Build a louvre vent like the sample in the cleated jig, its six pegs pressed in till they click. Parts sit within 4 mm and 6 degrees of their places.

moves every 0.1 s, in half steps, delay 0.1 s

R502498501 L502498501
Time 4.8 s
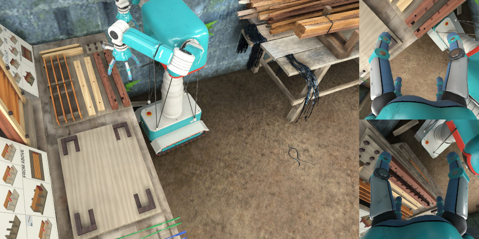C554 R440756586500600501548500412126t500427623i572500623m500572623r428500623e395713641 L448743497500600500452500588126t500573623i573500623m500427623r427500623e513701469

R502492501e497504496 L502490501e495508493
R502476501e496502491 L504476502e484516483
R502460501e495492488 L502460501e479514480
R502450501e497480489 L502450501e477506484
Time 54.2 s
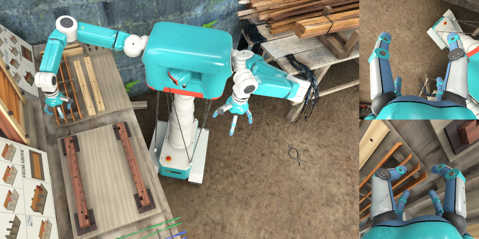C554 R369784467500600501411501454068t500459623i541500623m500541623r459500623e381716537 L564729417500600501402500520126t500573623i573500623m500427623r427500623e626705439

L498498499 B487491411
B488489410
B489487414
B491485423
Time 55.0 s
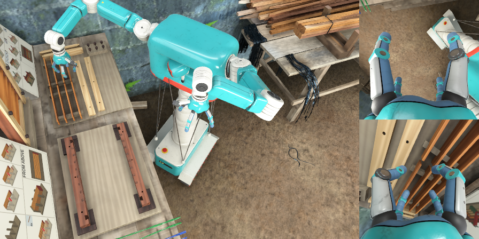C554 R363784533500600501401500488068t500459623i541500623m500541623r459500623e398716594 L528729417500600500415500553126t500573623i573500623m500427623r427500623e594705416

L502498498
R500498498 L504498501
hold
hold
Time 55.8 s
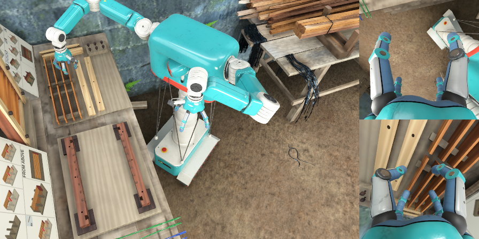C554 R362784538500600501400501492066t500461623i540500623m500540623r460500623e400716597 L525729417500600500417500556126t500573623i573500623m500427623r427500623e591705414

R467504585500522500500t500503500i497500500m500497500r503500500
R463504594498524502500t500504500i495500500m500496500r505500500
R460504596498526502500t500504501i496500501m500497501r504500501
R460504596500526500500t500504500i496500500m500496500r504500500
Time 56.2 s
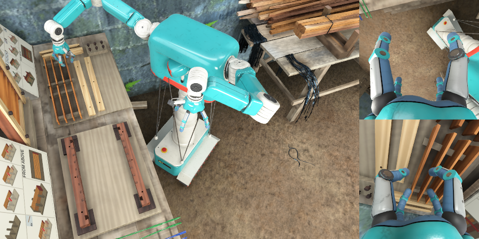C554 R355785554500600500400500507055t500466623i534500623m500534622r466500623e405712603 L525729417500600500417500556126t500573623i573500623m500427623r427500623e591705414

R460506598500526500500t500501500i498500500m500499500r501500500
R460506596500524500500t500508498i488500497m500489498r511500497
R460506596500524500500t500501500i499500500m500498500r501500500
R467510581500522502500t500504499i493500498m500494499r506500499
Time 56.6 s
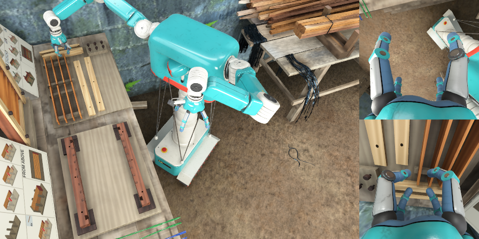C554 R347787575501600500403501526046t500471623i529500623m500530622r471500623e408710606 L525729417500600500417500556126t500573623i573500623m500427623r427500623e591705414

R476516560500516502500t500497501i504500501m500503501r496500501
R487520534502508500500i504500501r497500501
R495520513
R500514502
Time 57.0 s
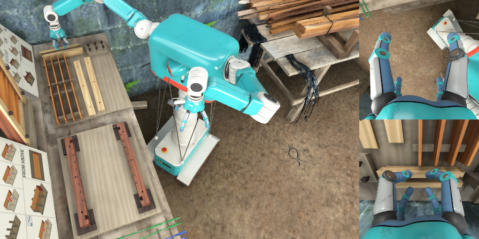C554 R341790588500600500407500538044t500471623i527500623m500528623r472500623e407711606 L525729417500600500417500556126t500573623i573500623m500427623r427500623e591705414

hold
hold
hold
hold
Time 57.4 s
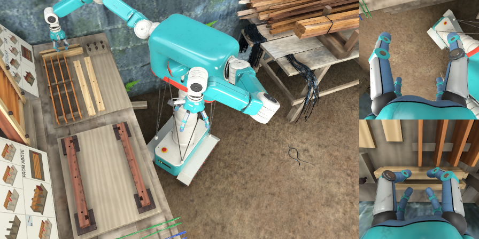C554 R341793589500600500407500538046t500470623i529500623m500530623r471500623e406712606 L525729417500600500417500556126t500573623i573500623m500427623r427500623e591705414

hold
hold
R502496502498502500500
R504496503498502498500
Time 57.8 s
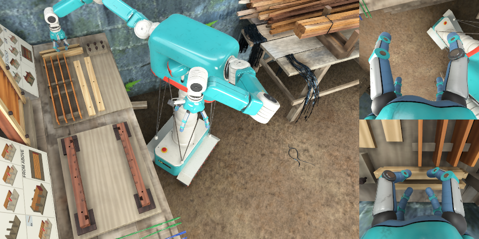C554 R341793589500600500407500537046t500470623i530500623m500530623r471500623e406712606 L525729417500600500417500556126t500573623i573500623m500427623r427500623e591705414

hold
hold
hold
hold
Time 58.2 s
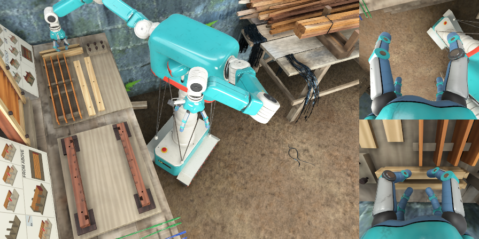C554 R341792589501600500408501538046t500470623i530500623m500530623r471500623e406712606 L525729417500600500417500556126t500573623i573500623m500427623r427500623e591705414

hold
hold
hold
hold
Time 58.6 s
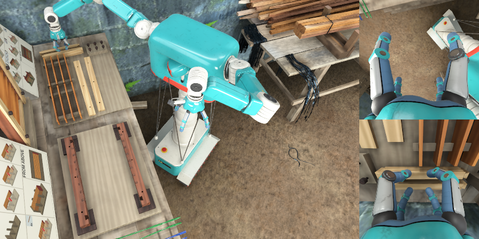C554 R341792589501600500408501538046t500470623i530500623m500530623r471500623e406712606 L525729417500600500417500556126t500573623i573500623m500427623r427500623e591705414

hold
hold
R502498502
hold
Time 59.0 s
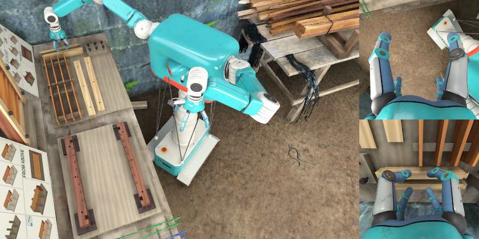C554 R341792589501600500408501538046t500470623i530500623m500530623r471500623e406712606 L525729417500600500417500556126t500573623i573500623m500427623r427500623e591705414

hold
hold
R500510502
R500522502
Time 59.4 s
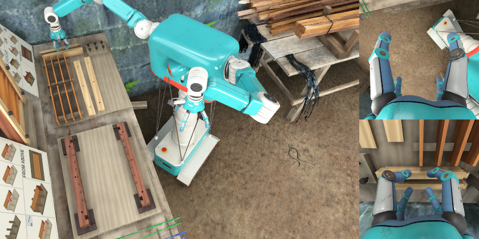C554 R341792589501600500408501538046t500470623i530500623m500530623r471500623e406712606 L525729417500600500417500556126t500573623i573500623m500427623r427500623e591705414

R500526500
R502520500
R502518500
R502516502
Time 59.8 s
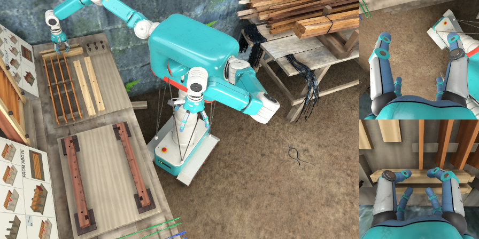C554 R341797589501600500408501538046t500470623i530500623m500530623r471500623e405714605 L525729417500600500417500556126t500573623i573500623m500427623r427500623e591705414

R500514502
R500512500
R500510500
R502508500
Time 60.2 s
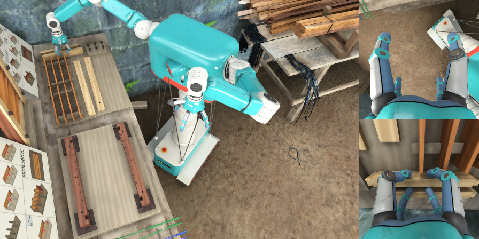C554 R341801589501600500408501538046t500470623i530500623m500530623r471500623e404716604 L525729417500600500417500556126t500573623i573500623m500427623r427500623e591705414

R502508502
R502508502
R500504502
hold
